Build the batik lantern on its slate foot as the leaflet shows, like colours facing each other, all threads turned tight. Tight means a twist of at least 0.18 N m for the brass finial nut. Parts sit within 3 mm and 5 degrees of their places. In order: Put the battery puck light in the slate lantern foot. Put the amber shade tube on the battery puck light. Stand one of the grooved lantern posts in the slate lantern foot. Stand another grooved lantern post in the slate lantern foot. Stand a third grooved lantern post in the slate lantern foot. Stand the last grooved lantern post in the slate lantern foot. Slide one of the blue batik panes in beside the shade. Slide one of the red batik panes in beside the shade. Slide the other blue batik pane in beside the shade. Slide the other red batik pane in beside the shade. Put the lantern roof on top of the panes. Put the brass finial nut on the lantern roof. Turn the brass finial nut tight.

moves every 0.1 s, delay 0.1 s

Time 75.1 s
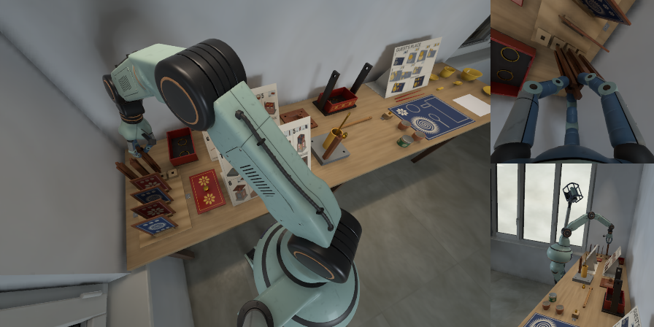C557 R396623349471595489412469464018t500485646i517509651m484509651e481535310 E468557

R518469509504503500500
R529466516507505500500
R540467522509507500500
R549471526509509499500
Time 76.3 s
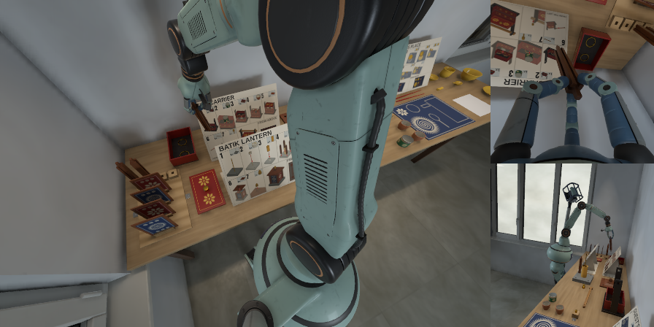C557 R457596380479594527402478501018t500486646i517509651m483509651e517508297 E468557

R560496524500516499500
R561498522499516499500
R562498522499516500500
R561500520500516500500
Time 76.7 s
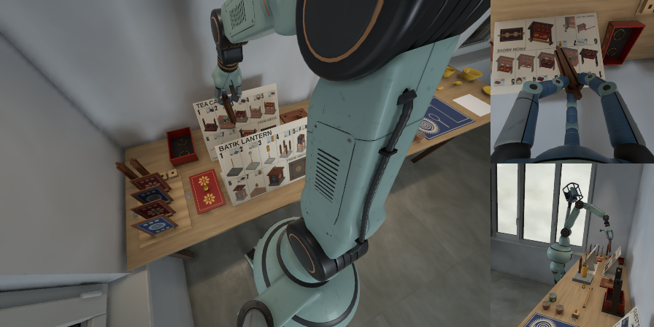C557 R481595389485594529405478520018t500486646i517509651m483509651e523507296 E468557

R561501519500516499500
R562501518500517500500
R562501517500517500500
R563502517500517500500
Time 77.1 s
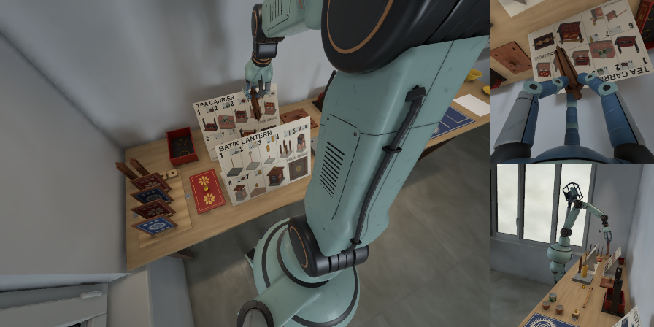C557 R511595398492594532414477546018t500486646i517509651m483509651e529507298 E468557

R562503516500516500500
R562504515500516500500
R563504514500516500500
R563506512500515500500
